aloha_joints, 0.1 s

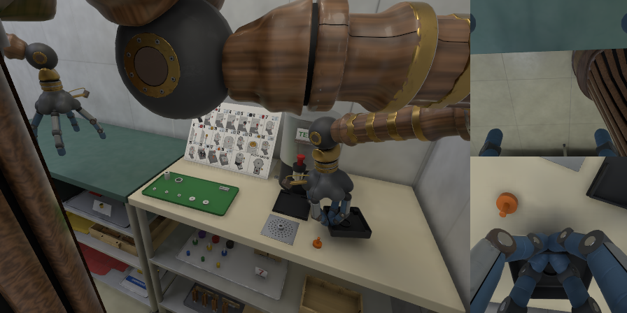R joints 80 93 -121 131 61 -72 85, 460 -461 59, 6 -21 -98, 88 -44 15, 5, tips 0 -12 178, 11 -1 178, -1 13 178, -11 1 178. L joints 102 108 -108 142 -93 65 -9, 354 474 189, 1 0 -100, 68 -74 0, 195, tips 0 110 179, 110 0 179, 0 -110 179, -110 0 179. Torso joints 364. Base. Camera -147 -403 548, 82 34 -46, 39 -92 2
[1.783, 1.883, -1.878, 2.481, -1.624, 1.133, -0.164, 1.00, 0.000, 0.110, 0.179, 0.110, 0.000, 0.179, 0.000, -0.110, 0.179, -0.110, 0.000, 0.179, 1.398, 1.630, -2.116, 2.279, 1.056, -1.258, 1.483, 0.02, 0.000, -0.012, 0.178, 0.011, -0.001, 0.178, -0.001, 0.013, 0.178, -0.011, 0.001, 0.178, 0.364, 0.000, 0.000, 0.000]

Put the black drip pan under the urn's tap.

[1.784, 1.885, -1.875, 2.481, -1.619, 1.133, -0.166, 1.00, 0.000, 0.110, 0.179, 0.110, 0.000, 0.179, 0.000, -0.110, 0.179, -0.110, 0.000, 0.179, 1.385, 1.667, -2.141, 2.313, 1.037, -1.149, 1.265, 0.00, 0.000, 0.001, 0.170, -0.009, 0.000, 0.165, 0.000, -0.007, 0.166, 0.011, 0.000, 0.164, 0.362, 0.000, 0.000, 0.000]
